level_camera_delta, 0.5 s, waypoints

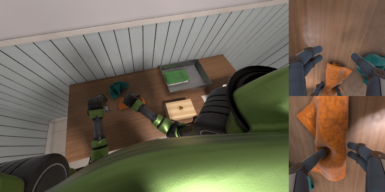R -111 839 329, 0 100 0, 30 0 -95, 48, tips 0 -33 145, 12 32 147, -12 32 147. L -300 784 282, 0 100 0, -32 0 95, 65, tips 0 41 146, 12 -40 147, -12 -40 147. Base. Camera 875, 0 90 43, 100 0 0

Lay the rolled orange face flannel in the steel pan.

R500481500500500500511t500494500i500506500m500506500 L500500500500500500501t500500500i500500500m500500500
